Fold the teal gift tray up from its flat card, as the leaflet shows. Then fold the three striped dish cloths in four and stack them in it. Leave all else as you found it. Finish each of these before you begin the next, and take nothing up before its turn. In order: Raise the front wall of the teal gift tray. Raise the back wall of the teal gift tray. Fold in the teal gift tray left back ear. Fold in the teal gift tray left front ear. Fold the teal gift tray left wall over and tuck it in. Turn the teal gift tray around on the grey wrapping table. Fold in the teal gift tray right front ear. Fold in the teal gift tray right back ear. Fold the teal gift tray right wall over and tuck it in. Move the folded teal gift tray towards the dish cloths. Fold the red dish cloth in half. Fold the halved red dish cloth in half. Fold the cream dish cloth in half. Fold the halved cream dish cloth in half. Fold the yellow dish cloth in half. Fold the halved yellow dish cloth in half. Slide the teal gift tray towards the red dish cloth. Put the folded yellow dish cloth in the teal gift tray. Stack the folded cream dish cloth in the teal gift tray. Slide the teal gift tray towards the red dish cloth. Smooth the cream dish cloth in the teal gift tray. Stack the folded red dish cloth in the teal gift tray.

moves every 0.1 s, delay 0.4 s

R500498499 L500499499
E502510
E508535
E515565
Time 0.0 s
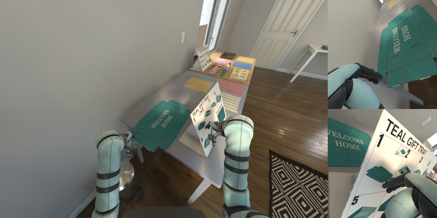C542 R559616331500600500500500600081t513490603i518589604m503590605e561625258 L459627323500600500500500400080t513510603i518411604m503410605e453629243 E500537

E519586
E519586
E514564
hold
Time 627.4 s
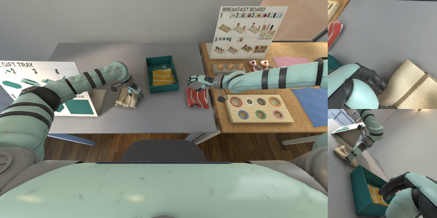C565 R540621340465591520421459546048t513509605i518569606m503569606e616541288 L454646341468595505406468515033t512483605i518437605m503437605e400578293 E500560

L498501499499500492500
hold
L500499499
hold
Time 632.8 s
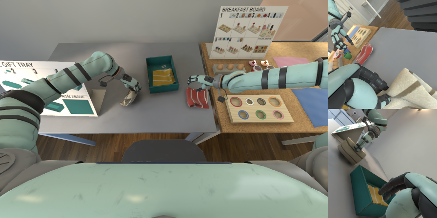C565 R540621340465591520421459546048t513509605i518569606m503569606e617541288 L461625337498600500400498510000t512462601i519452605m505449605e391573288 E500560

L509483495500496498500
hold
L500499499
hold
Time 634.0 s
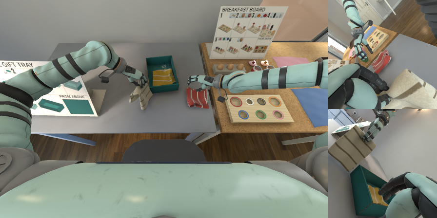C565 R540621340465591520421459546048t513509605i518569606m503569606e616541288 L470610334503600500400503497000t512462601i519452605m505449606e389567289 E500560

hold
hold
hold
hold
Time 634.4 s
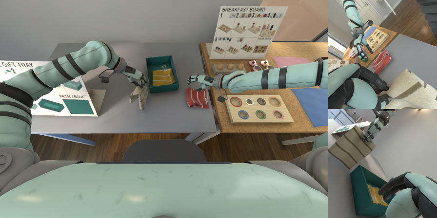C565 R540621340465591520421459546048t513509605i518569606m503569606e617541288 L470610334503600500400503497000t512462601i519452605m505449606e389567289 E500560

hold
hold
hold
hold
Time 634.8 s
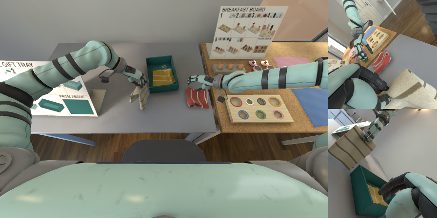C565 R540621340465591520421459546048t513509605i518569606m503569606e616541288 L470610334503600500400503497000t512462601i519452605m505449606e389567289 E500560

hold
hold
hold
hold
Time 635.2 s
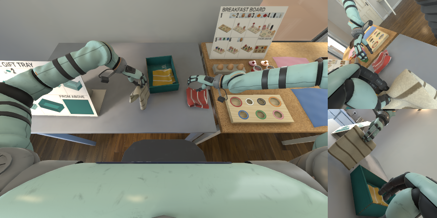C565 R540621340465591520421459546048t513509605i518569606m503569606e617541288 L470610334503600500400503497000t512462601i519452605m505449606e389567289 E500560

hold
hold
hold
hold
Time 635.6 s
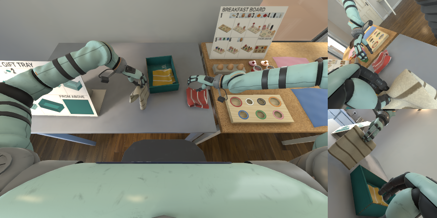C565 R540621340465591520421459546048t513509605i518569606m503569606e617541288 L470610334503600500400503497000t512462601i519452605m505449606e389567289 E500560

hold
hold
hold
L505497496500494499500
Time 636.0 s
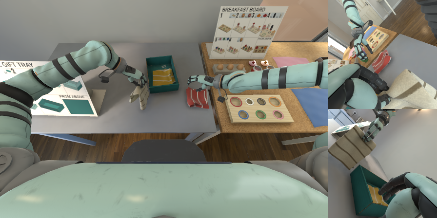C565 R540621340465591520421459546048t513509605i518569606m503569606e617541288 L470610334503600500400503497000t512462601i519452605m505449606e389567289 E500560

L510495493501488499500
L511494492501485499500
L511494492501485498500
L511495492501485498500
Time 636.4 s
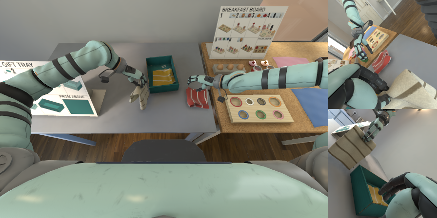C565 R540621340465591520421459546048t513509605i518569606m503569606e617541288 L470610334503600500400503497000t512462601i519452605m505449606e389567289 E500560

L511495492500485499500
L511494492500486499500
L511494492501486498500i498519491
L511494492501485498500
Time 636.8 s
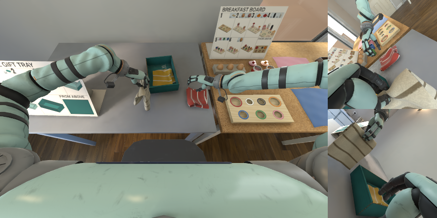C565 R540621340465591520421459546048t513509605i518569606m503569606e617541288 L475609331505600502403505476000t511462601i519452605m505449606e388567288 E500560

L511495493500485498500
L512496495501485499500
L512498498501485499500
L512499500501485499500
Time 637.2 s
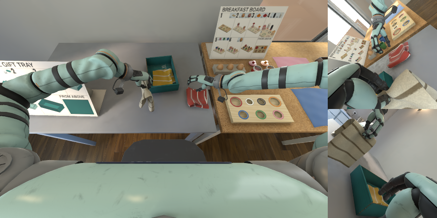C565 R540621340465591520421459546048t513509605i518569606m503569606e616541288 L480607328507600504412508453000t511462601i518452605m505449606e389568288 E500560

L512499499501485500500
L512498499501485499500
L512498500501485499500
L512499499501485500500
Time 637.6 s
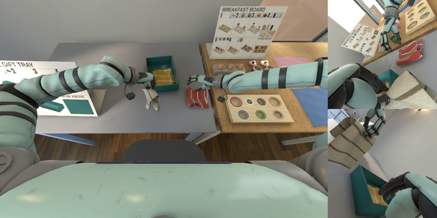C565 R540621340465591520421459546048t513509605i518569606m503569606e616541288 L485606327507600506424510436000t510463601i517452605m504449606e393571291 E500560

L512499499501485500500
L512498500502485499500
L512498499502485499500
L512498499501485499500
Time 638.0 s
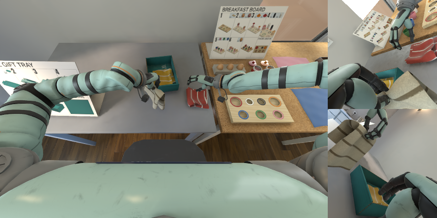C565 R540621340465591520421459546048t513509605i518569606m503569606e616541288 L490606327506599509441511420000t510463601i517452605m505449606e400575295 E500560

L512499501501485499500
L510500508502485500500
L508500515502485500500
L508500518502485500500
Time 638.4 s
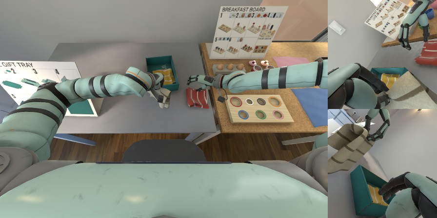C565 R540621340465591520421459546048t513509605i518569606m503569606e616541288 L497606328505599512464513408000t510462601i517452605m505449606e414580299 E500560

L508501519502485500500
L508501519502485500500e524500505
L507500519502486500500
L503501519501492500500
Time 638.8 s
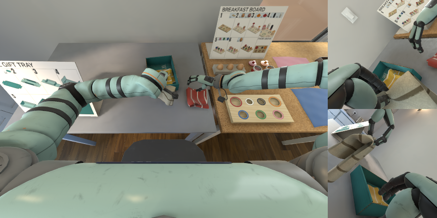C565 R540621340465591520421459546048t513509605i518569606m503569606e616541288 L500606332503599515483515403000t510462601i517452605m505449606e422583301 E500560

L498502519501497500500
L495502518
L495502518
L496502518500500499500
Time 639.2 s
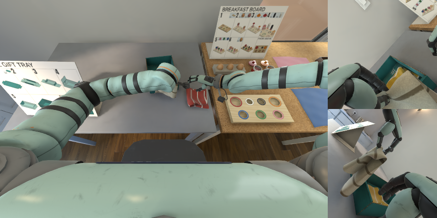C565 R540621340464591520421459546048t513509605i518569606m503569606e616541288 L504607342498599517507517402000t510462601i517452605m505449606e434583303 E500560

L497502518
L497503518501499500500
L496503518e501491504
L496502516
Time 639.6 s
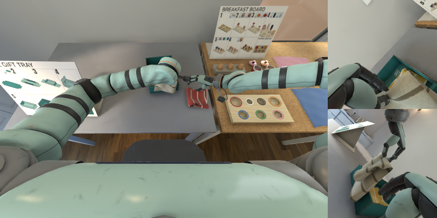C565 R540621340465591520421459546048t513509605i518569606m503569606e616541288 L503609349498598517508517402000t510462601i517452605m505449606e433581304 E500560

L496502515
L497503514
L497503514
L497503514
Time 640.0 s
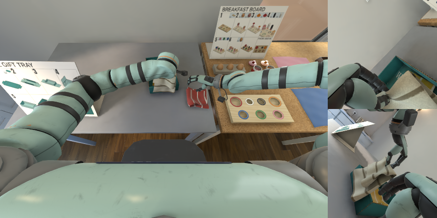C565 R540621340464591520421459546048t513509605i518569606m503569606e616541288 L502611358498598517509518402000t510462601i517452605m505449606e433578306 E500560

L497504513
L497504513
L496502513
L497500507
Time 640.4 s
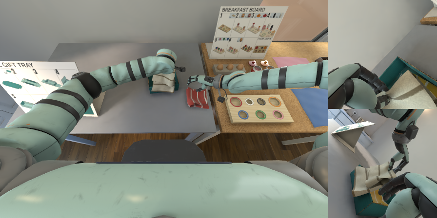C565 R540621340465591520421459546048t513509605i518569606m503569606e616541288 L501613366498598518509518402000t510462601i517452605m505449606e434576307 E500560

L499499501
hold
L499498499
hold
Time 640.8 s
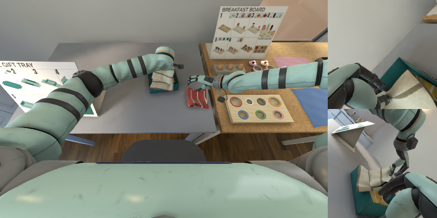C565 R540621340465591520421459546048t513509605i518569606m503569606e616541288 L500615372498598517509518402000t510462601i517452605m505449606e435575307 E500560

hold
hold
hold
hold
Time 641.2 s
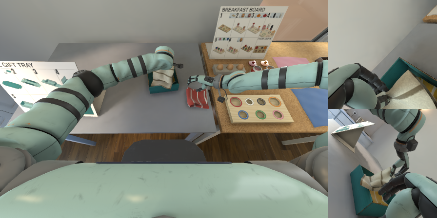C565 R540621340464591520421459546048t513509605i518569606m503569606e616541288 L500616372498598518509518402000t510462601i517452605m505449606e436575308 E500560

hold
hold
hold
hold
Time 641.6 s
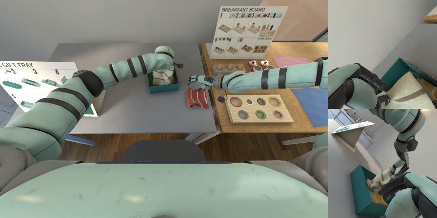C565 R540621340464591520421459546048t513509605i518569606m503569606e616541288 L500616372498598518509518402000t510462601i517452605m505449606e436575308 E500560

hold
hold
hold
hold
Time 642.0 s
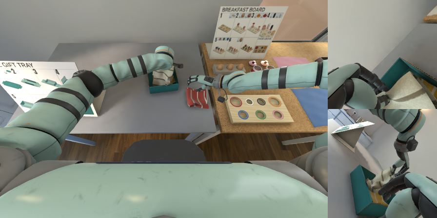C565 R540621340464591520421459546048t513509605i518569606m503569606e616541288 L500615372498598518509518402000t510462601i517452605m505449606e436575308 E500560

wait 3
L499498501499497500500
L500497504499494500500
L501498505500493500500
L500498505500493500500
L500498505500493499500
L499498505501493499500
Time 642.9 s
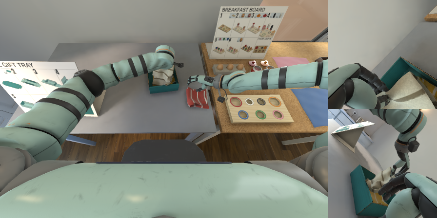C565 R540621340465591520421459546048t513509605i518569606m503569606e616541288 L500615374497599517514517402000t510462601i517452605m505449606e438575308 E500560

L499498502501496500500
hold
hold
L499498499500500500500
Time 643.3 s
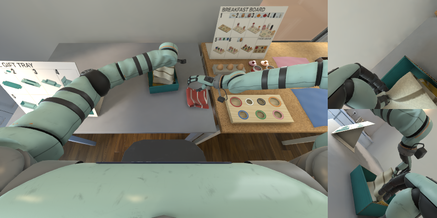C565 R540621340464591520421459546048t513509605i518569606m503569606e616541288 L501615376496599516524517404000t510462601i517452605m505449606e443574308 E500560

hold
hold
hold
hold
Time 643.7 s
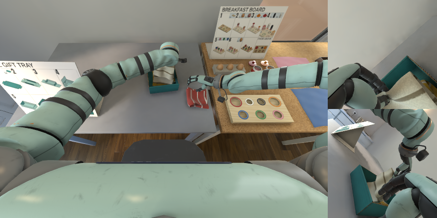C565 R540621340465591520421459546048t513509605i518569606m503569606e616541288 L501615377496599517525517405000t510462601i517452605m505449606e443574308 E500560

hold
hold
hold
hold
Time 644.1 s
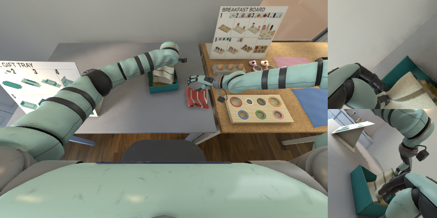C565 R540621340464591520421459546048t513509605i518569606m503569606e616541288 L501615377496599516525517405000t510462601i517452605m505449606e443574308 E500560

hold
hold
hold
hold
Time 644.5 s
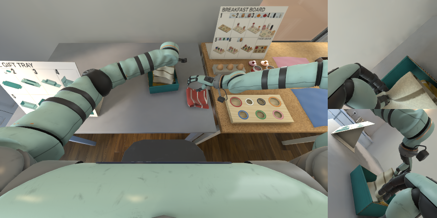C565 R540621340464591520421459546048t513509605i518569606m503569606e616541288 L501615377496599516525517405000t510462601i517452605m505449606e443574308 E500560

hold
hold
hold
hold
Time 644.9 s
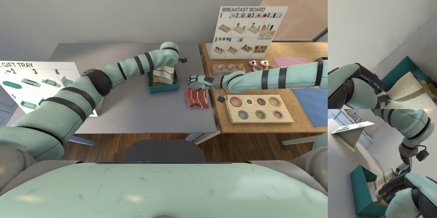C565 R540621340464591520421459546048t513509605i518569606m503569606e616541288 L501615377496599516525517405000t510462601i517452605m505449606e443574308 E500560

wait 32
L499502495
L500506492501501500500
L500507492502502500500
L500507492502501500500e497503499
L500507492502501501500
L500506492
L500506493500502500500
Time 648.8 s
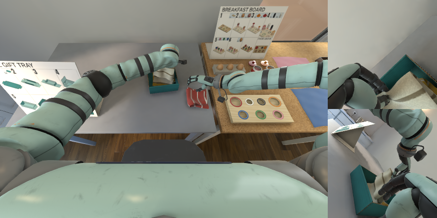C565 R540621340464591520421459546048t513509605i518569606m503569606e616541288 L501617375496598518524518405000t510462601i517452605m505449606e442576307 E500560

L499507495500502500500
L499508495
L499508495500501500500
L500507495500502500500
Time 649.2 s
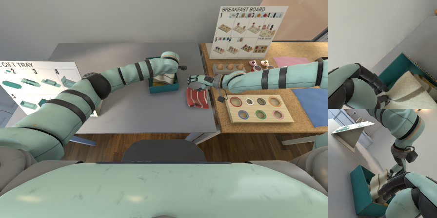C565 R540621340464591520421459546048t513509605i518569606m503569606e616541288 L502621372495598520522520405000t510462601i517452605m505449606e441578306 E500560

L500506496
L499503497
hold
hold
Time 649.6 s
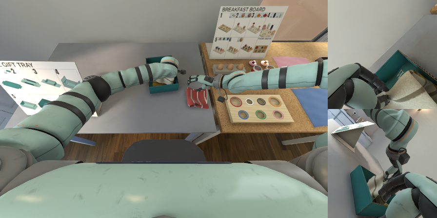C565 R540621340464591520421459546048t513509605i518569606m503569606e616541288 L502625370495598520520520404000t510462601i517452605m505449606e440580305 E500560

hold
hold
hold
hold
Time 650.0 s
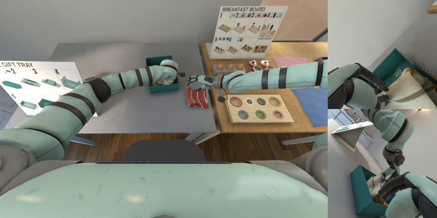C565 R540621340464591520421459546048t513509605i518569606m503569606e616541288 L502627370496598520519520404000t510462601i517452605m505449606e440581305 E500560

hold
L498499504500501500500
L497500509500502499500
L497500510500502499500
